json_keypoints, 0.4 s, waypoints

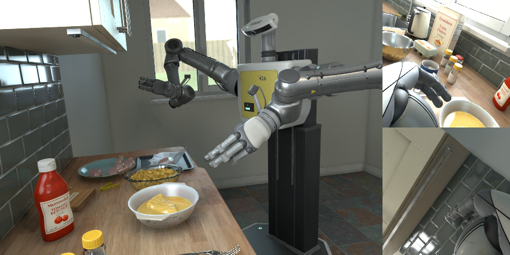R 503 -217 317, 63 77 11, 72 -63 28, 104, tips 9 -10 133, 25 112 135, 7 113 135, -11 113 131. L 624 338 155, 55 -61 -58, -74 -67 0, 66, tips 12 -10 134, 26 -92 136, 7 -92 136, -11 -43 71. Camera 1036 889 370, -52 -83 -20, -84 54 -6
{"right": {"points": [428.1, -309.6, 304.2, 458.6, -178.1, 300.3, 548.3, -256.1, 334.6], "thumb": [8.8, -9.9, 133.1], "index": [24.9, 112.2, 134.9], "middle": [6.5, 112.7, 135.4], "ring": [-11.4, 113.1, 131.4]}, "left": {"points": [558.7, 410.9, 224.0, 592.2, 309.3, 154.8, 656.1, 366.6, 154.9], "thumb": [11.9, -9.9, 134.0], "index": [25.7, -91.7, 135.6], "middle": [7.0, -92.1, 135.6], "ring": [-10.6, -43.2, 71.5]}}

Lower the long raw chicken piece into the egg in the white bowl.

{"done": true}
